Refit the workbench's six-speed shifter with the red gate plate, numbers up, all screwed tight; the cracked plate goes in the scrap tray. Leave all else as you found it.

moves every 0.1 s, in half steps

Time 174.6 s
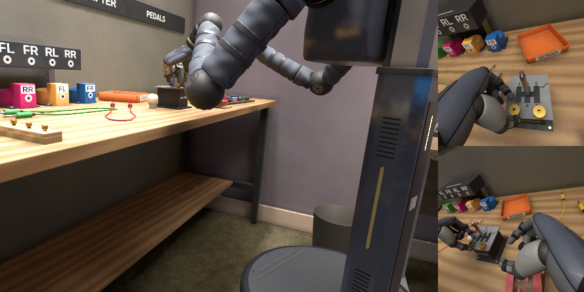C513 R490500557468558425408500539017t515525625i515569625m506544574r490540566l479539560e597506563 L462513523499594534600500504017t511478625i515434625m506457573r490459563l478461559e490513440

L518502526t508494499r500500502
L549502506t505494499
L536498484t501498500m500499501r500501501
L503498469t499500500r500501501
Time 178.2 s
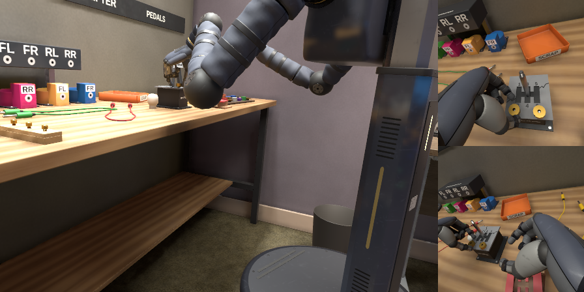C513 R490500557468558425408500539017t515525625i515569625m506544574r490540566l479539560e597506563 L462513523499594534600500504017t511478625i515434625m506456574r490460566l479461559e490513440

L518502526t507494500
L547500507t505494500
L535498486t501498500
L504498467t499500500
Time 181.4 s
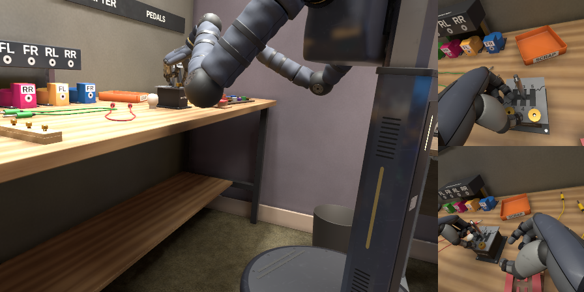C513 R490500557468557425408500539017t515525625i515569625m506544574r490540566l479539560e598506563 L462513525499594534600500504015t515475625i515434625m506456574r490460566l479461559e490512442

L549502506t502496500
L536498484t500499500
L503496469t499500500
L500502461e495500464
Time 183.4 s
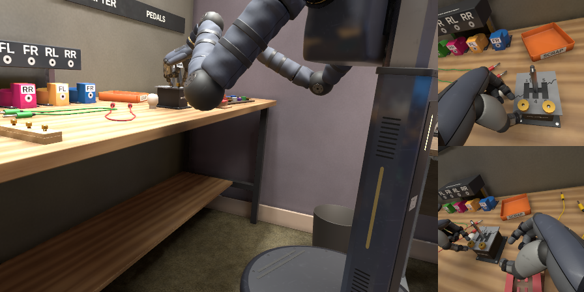C513 R489500557468557425408500539017t515525625i515569625m506544574r490540566l479539560e597506563 L462513518499594534600500505012t515473624i515435625m506456574r490460566l479461559e490513435

L497500531i500499500
L501500537
L491500535t504496500
L501500520t503494499
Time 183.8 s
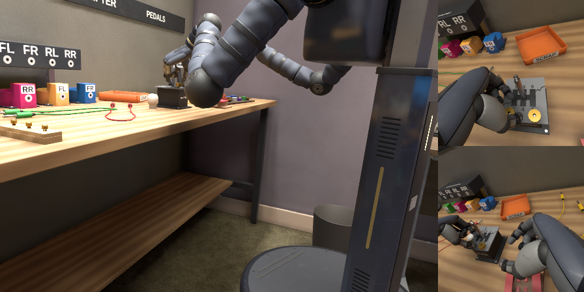C513 R489500557468557425408500539017t515525625i515569625m506544574r490540566l479539560e598506563 L462513525499594534600500505014t515474625i515434625m506456574r490460566l479461559e490512442

L522500500t501495499
L522500483t500498500e501502485
L509500476t499500500
L502500484t499501500
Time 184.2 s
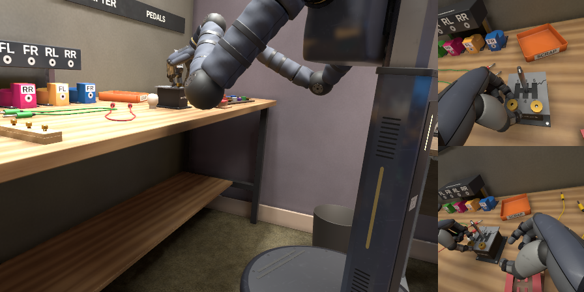C513 R489500557468557425408500539017t515525625i515569625m506544574r490540566l479539560e597506563 L465513522498594534600500505011t516471624i515434625m506456574r490460566l479461559e490513440

Lt499501500
hold
hold
L500498500t500496500i500504500
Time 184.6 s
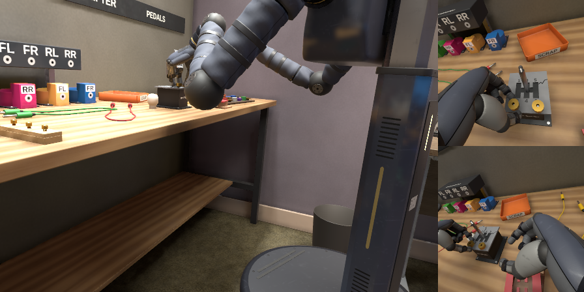C513 R489500557468557425408500539017t515525625i515569625m506544574r490540566l479539560e597506563 L465513522499594534600500505012t515472624i515434625m506456574r490460566l479461559e490513439

L500498500
Lt500496500i500505500
Lt500501500i500501500
Lt500494498i501506498m500500499r500500499
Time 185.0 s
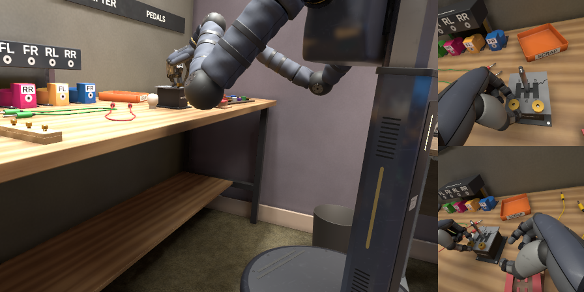C513 R489500557468557425408500539017t515525625i515569625m506544574r490540566l479539560e598506563 L465512522499594534600500505009t515470624i515437626m506456574r490460566l479461559e490513439

Lt501488496i502512496m500500497r500500497l500500497
L500498500t501484495i502515495
L500494500m500500497r500500497l501500497
L500492500i502514495m500500497r500500497l501499498
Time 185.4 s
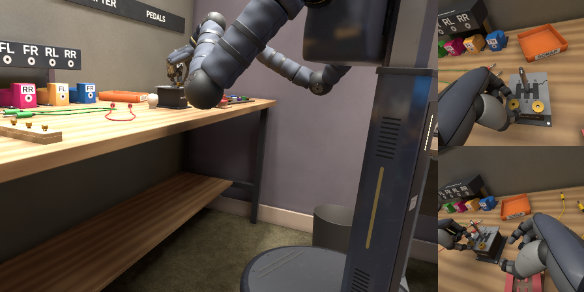C513 R489500557468557425408500539017t515525625i515569625m506544574r490540566l479539560e598506563 L465512522499594534600500505006t515468624i515439625m507456571r490460562l479461556e490513440

L500494500m500500497l501499498
Lm500500497r500500497l500500498
Lm500500497r500500497l500500498
hold
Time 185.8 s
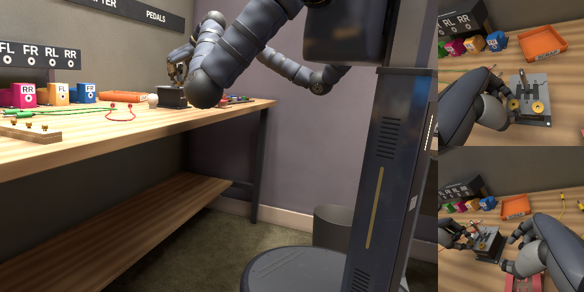C513 R489500557468557425408500539017t515525625i515569625m506544574r490540566l479539560e598506563 L465511522499594534600500505006t515468624i515439625m507456567r490460559l479460553e490513440

Lm500500497r500499497l500499498
L501498498
L501488498m500500497l500499498
L503478493
L509484471m500499498r499499499l500499499
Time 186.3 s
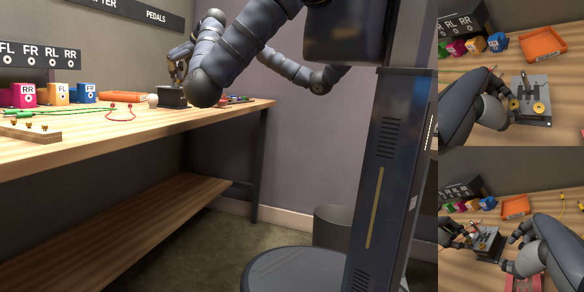C513 R489500557468557425408500539017t515525625i515569625m506544574r490540566l479539560e598506563 L465509521499594534600500504006t515468624i515439625m507456564r490459557l478459551e489512441

L516500448
L519524433
L519544433
L512566457e528508416
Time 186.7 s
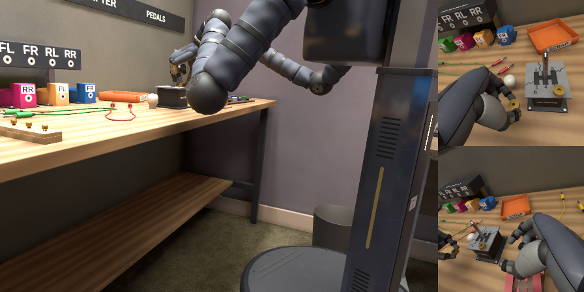C513 R489500557468557425408500539017t515525625i515569625m506544574r490540566l479539560e597506563 L469513508498594534600500505006t515468624i515439625m507455562r490458556l478458551e493515426

L504580484
L501568496
L500544500
L500526500
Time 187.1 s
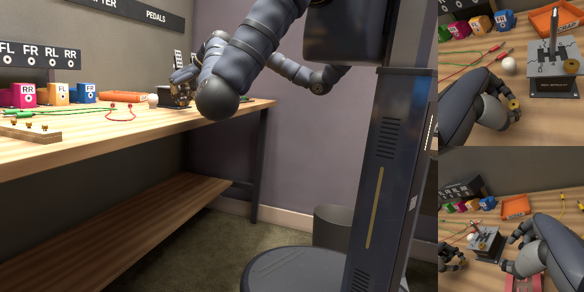C513 R489500557468557425408500539017t515525625i515569625m506544574r490540566l479539560e598506563 L470527506499594534600500504006t515468624i515439625m507455562r490458556l478458551e499516417

L500518500
L500512500
L500512500
hold
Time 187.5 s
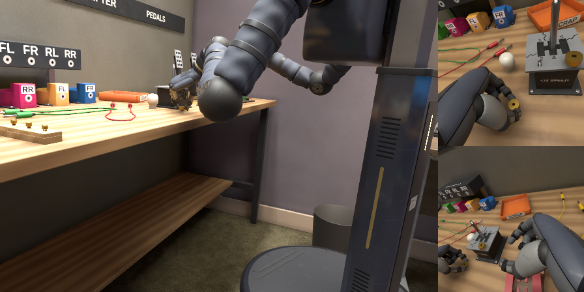C513 R489500557468557425408500539017t515525625i515569625m506544574r490540566l479539560e598506563 L470531506499594534600500505006t515468624i515439625m507455562r490458556l478458551e500516415

hold
hold
R495502490505514493500 Lt501489497i501510497r500499500
R490504481510528485500 Lt500496499i500503499
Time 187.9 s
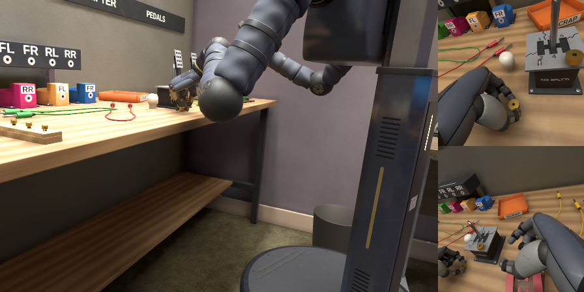C513 R488500556465561429411502546017t515525625i515569625m506544574r490540566l479539560e598506563 L470531506499594534600500505006t515468624i515439625m507455562r490458556l478458551e500516415

R488504476513532483500 Lt500501500i500499500r500501500
R486504475512532485500 L500496500t500502500i500498500r500501500
R485504477510532485500 L500472500t500504500i500497500
R486504480511532483500e478484507 L500446500t500504500i500496500
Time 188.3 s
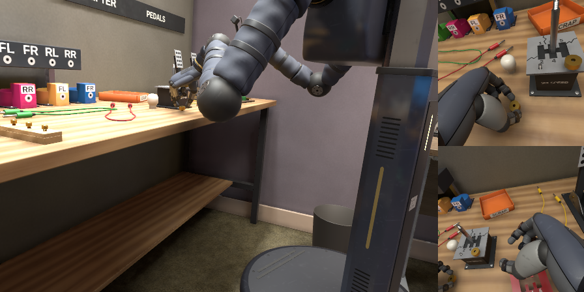C513 R486502552458570442424507564017t515525625i515569625m506544574r490540566l479539560e595507560 L470529506499594534600500505010t515471624i515436625m507455562r490459556l478458551e499516416

R487504478513532483500e478470524 L500426500t500504500m500500502r500500501l500501501e470490533
R486504480513532483500e467474513 L500418500t500503500i500497500m500501505r500501504e465488542
R485504477511532483500e452484490 L495420492503502499500i500498500m500501506l501502505e467486530
R483504476511532483500 L489430483507506498500t500502500i500498500m499500506r500501507l501501503
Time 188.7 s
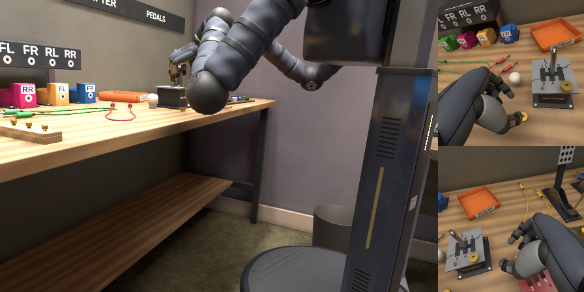C513 R482503547455581463446508583017t515525625i515569625m506544574r490540566l479539560e588502562 L469510505499593536600500503016t515475624i515432625m507456568r490460560l478460554e492514423

R484504475513532483500 L486454480517514496500l501501506
R486504475513532483500 L486476480526520495500m500500502r500500504
R484504475511532483500e442476473 L486486475530520494500m500500502r500500502l500501504
R484504475511532483500e440458488 L486488475530522494500m500500502r500500502l500500502
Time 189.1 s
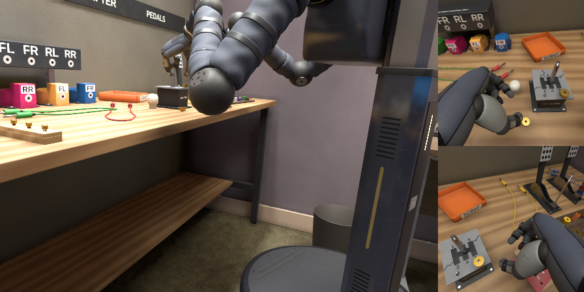C513 R479505542459589481469505595017t515525625i515569625m506544574r490540566l479539560e575498555 L466504500509585552599497489017t515476624i515430625m506456571r490460565l479461559e495512411

R483504478513530483500e440446494 L484490475530522494500m500500502l500500501
R483506478510528485500e442444489 L481492471531522493500m500500502
R478510472506522490500e449452483 L481494471531522493500
R472512468505512493500e458464480 L481494471532522495500m500500502
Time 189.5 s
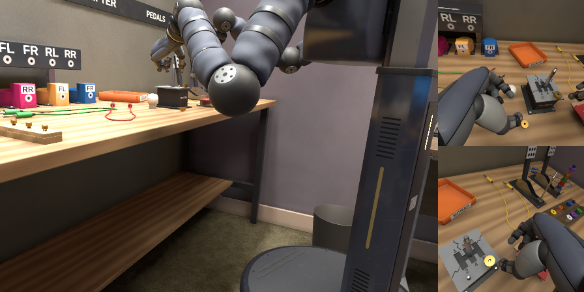C513 R475507537465594496488500599017t515525625i515569625m506544574r490540566l479539560e563487553 L463502495523570567596497471017t515476624i515430625m506456573r490460566l479461559e506510394

R472514468e467470481 L482494474530520494500
R473512470e475474486 L483492476528518494500m500501501
R485508483e486484492 L489494485519510496500
R496502494
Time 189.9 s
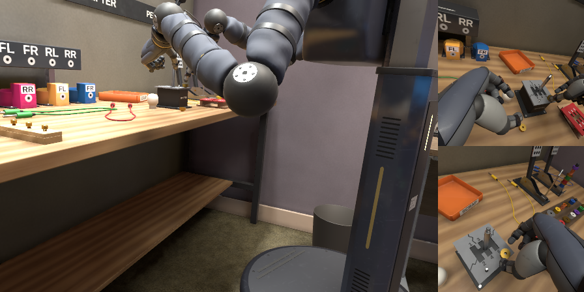C513 R470509532466594496488500599017t515525625i515569625m506544574r490540566l479539560e557482549 L460500490532558575592500461017t515476624i515430625m506456574r490460566l479461559e512509388

hold
hold
hold
hold
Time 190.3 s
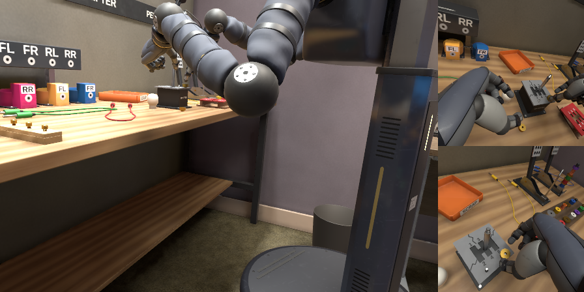C513 R470509532466594496488500599017t515525625i515569625m506544574r490540566l479539560e557482549 L460500490532558575592500461017t515476624i515430625m506457574r490460566l479461559e513509388

R500510500t501504499i500499500
R500518500t501509498i501494499m500500498r500500498l500500499e502498505
R500522500t501504500i500499500m500500499r499500500l501500500e501492509
R500520500t500506499i500495499m500500499r500500499l500500499e502496507
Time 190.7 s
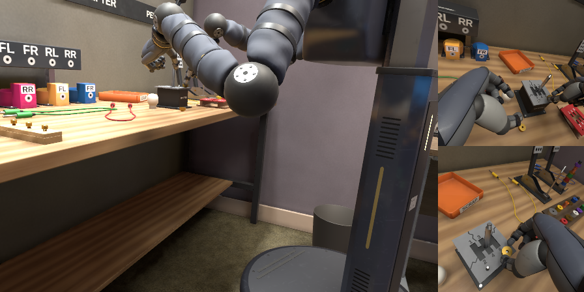C513 R470513532466594496488500599009t516530624i516566625m506544573r490540565l479539559e557481550 L460500491532558575592500461017t515476624i515430625m506457574r490460566l479461559e513509388

R500512500t499495501i499502501m500500501r500500501l500500501e501500503
hold
Rt499494501
Rt500498500
Rt500505500i500495500
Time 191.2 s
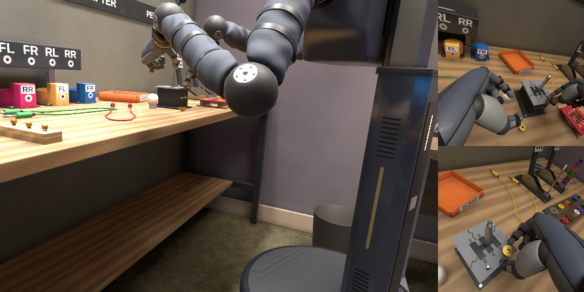C513 R470513532466594496488500599015t515526624i515568626m506544574r490540566l478539560e557481550 L460500491532558575592500461017t515476624i515430625m506457574r490460566l479461559e513509388

Rt500506500i500494500
Ri500494500
Rt500504500i500493500
Rt501506498i501492498l500500499
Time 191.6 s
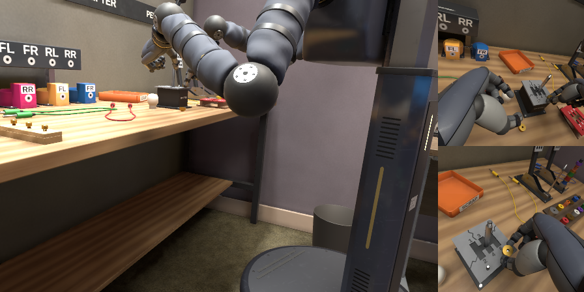C513 R470513532466594496488500599008t515530625i515563626m506544574r490540566l478539560e557481550 L460500491532558575592500461017t515476624i515430625m506457574r490460566l479461559e513509388

Rt502520493i504479492m500500498r500500498l501500498
Rt504532486i507468484m500500497r500500497l501500497
Rt504535484i507466482
Rt504535483i507465481m500500497r500500497l501500497 L501500498
Rm500500497r500500497
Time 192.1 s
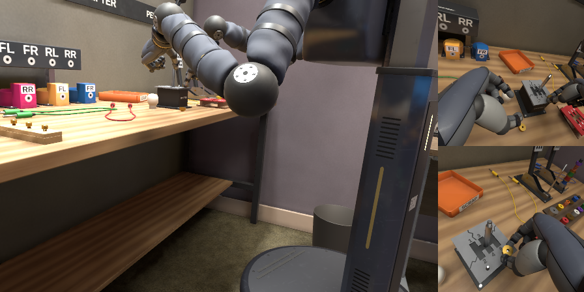C513 R470514532466594496488500599005t516532624i515560626m506544571r490540563l479539557e557481550 L460500490532558575592500461017t515476624i515430625m506457574r490460566l479461559e513509388

R501498498500496500500m500500497l501500498
R500498500499484502500m500500497r500500497l500500498e509482527
R500498500499468502500e516464549
R499498502500462500500t503534484m500500497r500501497l500500498e520456555
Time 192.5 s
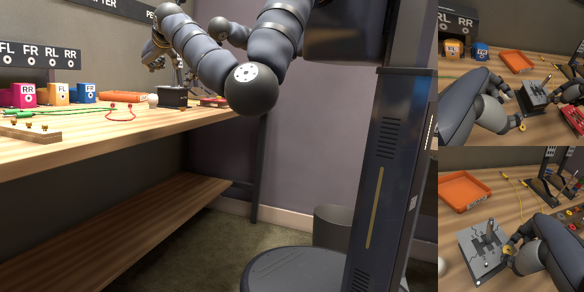C513 R470514532467594491473499596005t516533624i515560626m506544567r490540559l479539554e559477556 L460500490532558575592500461017t515476624i515430625m506457574r490460566l479461559e513509388

R499498502500464500500e518458548
R500498500498476499500
Rm500500497r499501498l500501499e505490510
hold
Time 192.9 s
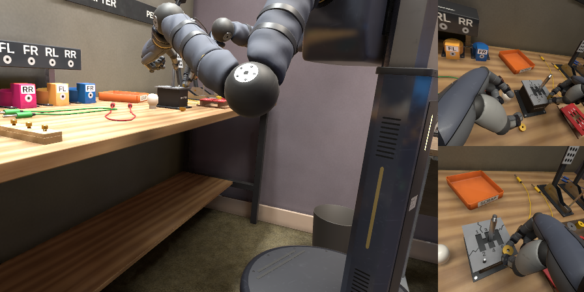C513 R470514532469594486459500591004t514533624i515560626m506544564r490541557l479540552e561472562 L460500490532558575592500461017t515476624i515430625m506457574r490460566l479461559e513509388

hold
R502500501500484500500i507466482m500501499r500502499l500501499 L502500501
R501500503500468500500t505532486i507467483
R501500503500462500500
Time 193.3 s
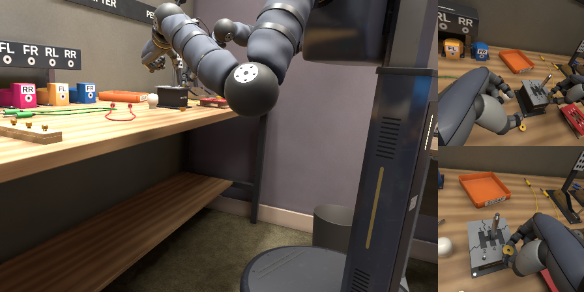C513 R470514532471594481446500584005t514533624i515561626m507545563r490543556l478541551e564471565 L461500491532558575592500461017t515476624i515430625m506457574r490460566l479461559e513509388

R501500503500464500500t505531487i506468484l500501499e522492526 L500498500
R501500503500478500500t505530487
R502500501i506469485l500501500
hold
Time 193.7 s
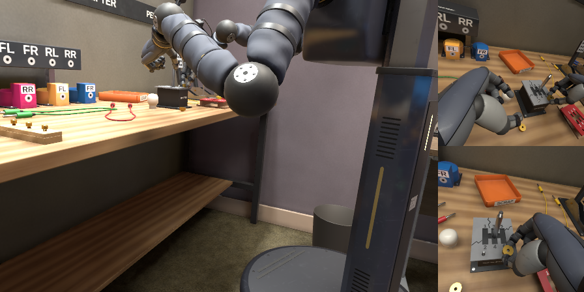C513 R470514532474594477435500576005t514533624i516561626m507545563r490543556l478542551e567470569 L460500491532558575592500461017t515476624i515430625m506457574r490460566l479461559e513509388

hold
R502496501t502516495i502483494 Lt500510500i500490500
Rt500499500i500499500 Lt500518500i500482500
R512496509t500498500i500501500 Lt500522500i500478500
R522496515t500497500i500502500 Lt500516500
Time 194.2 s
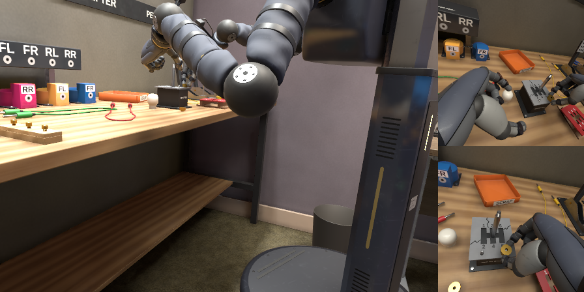C513 R471513533474594478435500576008t514531624i516563626m507545563r490543556l478542551e568470569 L460500490532557575592500461045t515494624i515411625m506457574r490460566l479461559e513509388

R529498503t500497499i500503499
R525500484t500496500i500504499m500500502r500499502l500499501
R496500481t501497500m500498506r500500504l501497503
R472500485t501499501i500501500m500499504r500499504l500499503e475492482
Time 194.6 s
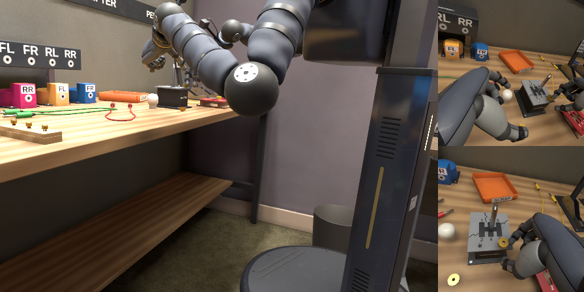C513 R474513532474594478435500576013t514528624i515567625m507545565r490542558l478541552e569471571 L461500491532558575592500461052t515500624i515407625m506457574r490460566l479461559e513509388

R468498473m500499507r500498507l501499505
R474500467i500496500l501499504 L499500497
R469500497i500494499m500500505l501500503
R466500534i500494499r500500502l500500502
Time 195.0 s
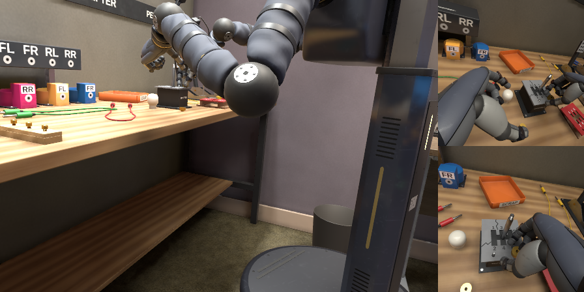C513 R466513530474594478435500576012t515528625i515566625m507543572r490540564l479540557e564470566 L460500490532557575592500461053t515500624i515407625m506457574r490460566l479461559e513509388

R492500538i500499500m500500502r500500502l500500502
R523500524m500500502 L501500503
R529498524e528496528
R526498532t496502499
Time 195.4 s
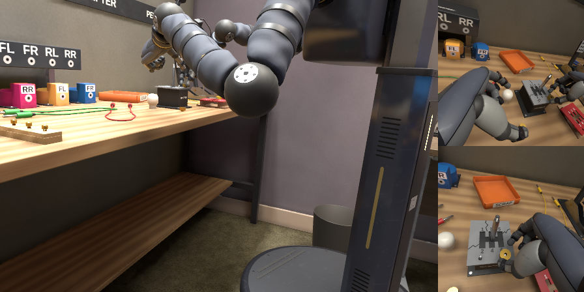C513 R469513535474594478435500576017t517523625i515566626m507543574r490540566l478539559e567470569 L461500490532557575592500461053t515500624i515407625m506457574r490460566l479461559e513509388

R533500504t496505499 L501500503
R536502469t498506499
R509500465t500502500
R478498479t501500500
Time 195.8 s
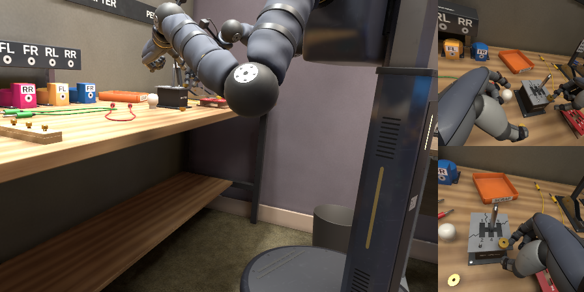C513 R474513532474594478435500576011t514529624i515567626m507543574r490540566l478539559e569471571 L461500491532558575592500461053t515500624i515407625m506457574r490460566l479461559e513509388

R470500473e471492476 L498500499
R473500464
R468500494i501494499
R466500534i501495499
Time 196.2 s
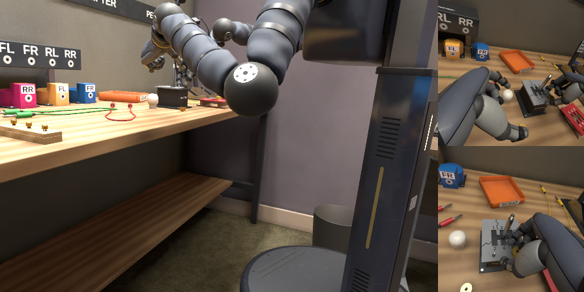C513 R466513529474594478435500576012t515528624i515566626m507544574r490540566l478539559e564470566 L460500490532557575592500461053t515500624i515407625m506457574r490460566l479461559e513509388

R492498538i500499499 L502500501
R523500524
R531500525i500501500 L502498501
R526498532t496502499e528494528 L502498501
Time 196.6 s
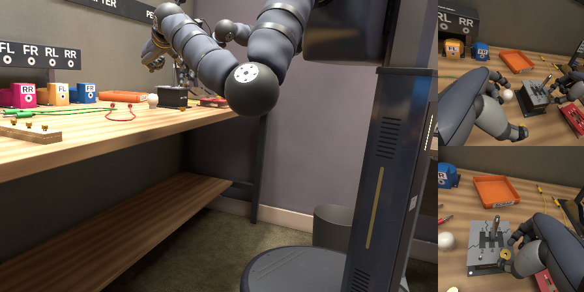C513 R470513535474594477435500576017t518523625i515566625m507544574r490540566l478539559e567470569 L461500490532557575592500461053t515500624i515407625m506457574r490460566l479461559e513509388

R533500504t495505499
R536500469t497506499
R509500465t499502500
R478500479t501500500
